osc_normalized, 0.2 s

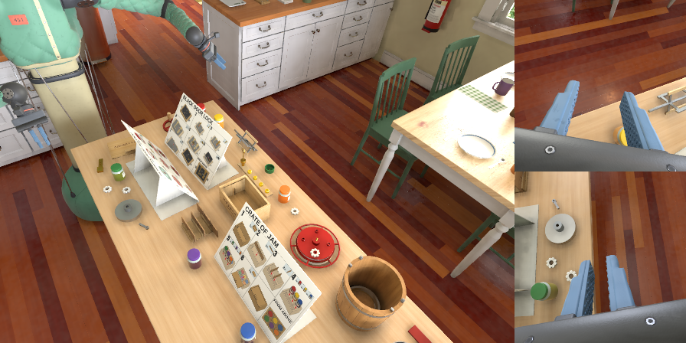R 686 -100 1111, 63 14 -76, 22 -98 0, 15. L 419 798 1106, 28 61 -74, 91 -41 0, 46. Base. Camera 1940 109 2053, -58 36 -73, 49 87 5

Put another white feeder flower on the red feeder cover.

[0.000, 0.003, 0.000, 0.000, 0.000, 0.000, 0.72, 0.000, 0.003, -0.002, 0.000, 0.000, 0.000, 0.16, 0.147, -0.312, 0.075]
